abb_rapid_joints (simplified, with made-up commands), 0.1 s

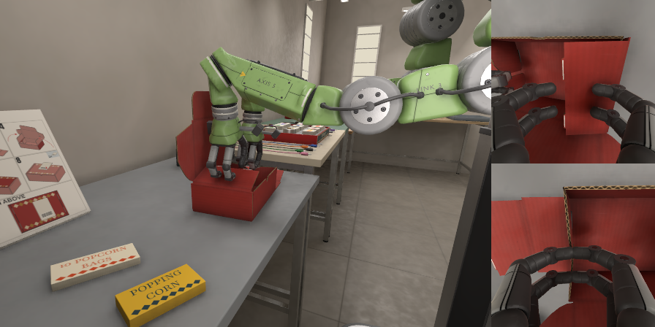R joints -10 -4 69 36 42 -123 -33, 543 -115 62, 4 -1 -100, 7 100 -1, 0, tips 18 -5 129, 18 5 129, -18 4 127, -18 -7 127. L joints -10 5 58 45 65 -135 -31, 550 57 99, -2 -24 -97, 9 97 -24, 45, tips 18 32 131, 18 -30 130, -18 -29 130, -18 33 130. Torso joints 687. Base. Camera 344 706 300, 24 -94 -25, -97 -25 2
T_ROB_R: MoveAbsJ [-10.3,-4.0,69.2,36.0,42.0,-123.3,-33.3], v10, fine, tool0;
T_ROB_R: g_MoveTo 0.0;
T_ROB_R: Set_thumb [18.5,-4.7,129.2];
T_ROB_R: Set_index [18.4,4.7,129.4];
T_ROB_R: Set_middle [-18.4,3.7,127.4];
T_ROB_R: Set_ring [-18.4,-7.3,126.9];
T_ROB_L: MoveAbsJ [-9.7,5.0,58.3,44.7,64.7,-134.7,-31.0], v10, fine, tool0;
T_ROB_L: g_MoveTo 45.1;
T_ROB_L: Set_thumb [18.4,31.6,130.6];
T_ROB_L: Set_index [18.4,-29.6,130.2];
T_ROB_L: Set_middle [-18.4,-29.3,130.2];
T_ROB_L: Set_ring [-18.4,32.6,130.3];
Set_torso [687.0];
Set_base [0.0,0.0,0.0];

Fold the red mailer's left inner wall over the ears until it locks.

T_ROB_R: MoveAbsJ [-10.0,-2.6,66.5,34.5,41.8,-122.0,-34.2], v150, fine, tool0;
T_ROB_R: Set_thumb [18.5,13.1,115.6];
T_ROB_R: Set_index [18.4,-21.8,107.7];
T_ROB_R: Set_middle [-18.4,-21.8,109.3];
T_ROB_R: Set_ring [-18.4,21.0,109.0];
T_ROB_L: MoveAbsJ [-13.5,7.0,56.4,43.7,60.0,-133.4,-29.4], v200, fine, tool0;
T_ROB_L: g_MoveTo 46.2;
T_ROB_L: Set_thumb [18.4,30.2,130.9];
T_ROB_L: Set_index [18.4,-30.7,130.2];
T_ROB_L: Set_middle [-18.4,-32.3,130.2];
T_ROB_L: Set_ring [-18.4,31.3,130.5];
Set_torso [685.9];
